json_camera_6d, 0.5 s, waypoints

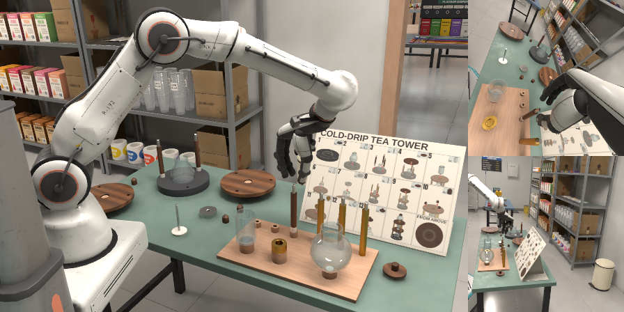R 167 49 1177, 5 92 40, -50 -32 81, 35, tips 21 38 176, 34 94 178, 9 94 178, -14 57 94, -30 56 84. Camera 731, -5 -92 -39
{"arm": {"position": [0.167, 0.049, 1.177], "rotation": [-0.864, 0.241, -0.442, -0.500, -0.319, 0.805], "gripper": 0.035, "thumb": [0.021, 0.038, 0.176], "index": [0.034, 0.094, 0.178], "middle": [0.009, 0.094, 0.178], "ring": [-0.014, 0.057, 0.094], "little": [-0.030, 0.056, 0.084]}}

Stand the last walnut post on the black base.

{"arm": {"position": [0.169, 0.093, 1.196], "rotation": [-0.864, 0.241, -0.442, -0.500, -0.319, 0.805], "gripper": 0.020, "thumb": [0.021, 0.046, 0.176], "index": [0.034, 0.085, 0.178], "middle": [0.009, 0.087, 0.178], "ring": [-0.014, 0.057, 0.093], "little": [-0.030, 0.056, 0.084]}}
